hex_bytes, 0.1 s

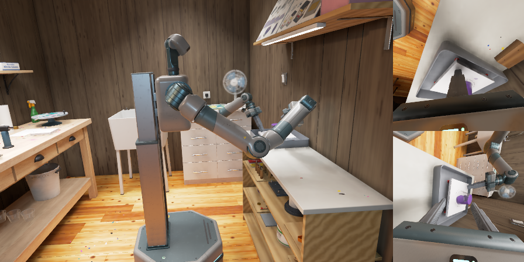R 501 345 1398, -11 57 82, 2 -82 57, 80. L 441 446 1668, 36 85 -38, 74 -1 67, 0. Base. Camera 1303, -1 25 97, 100 5 0

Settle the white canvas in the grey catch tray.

7FC7FD8008008008005F47E08037CC800800800FFF800800800
